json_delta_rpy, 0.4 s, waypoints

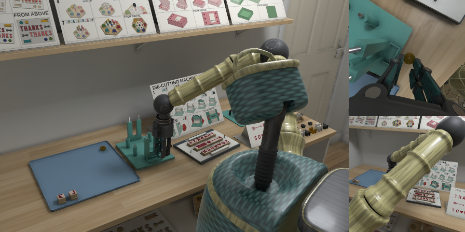R 643 -276 88, 1 0 -100, -100 6 -1, 25. Camera -225 672 914, 58 -68 -45, -75 -66 3

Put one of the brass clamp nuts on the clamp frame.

{"arm": {"position": {"x": -34.9, "y": -90.7, "z": -0.3}, "rotation": {"roll": -0.4, "pitch": 0.2, "yaw": 27.6}, "grip": 0.00}}
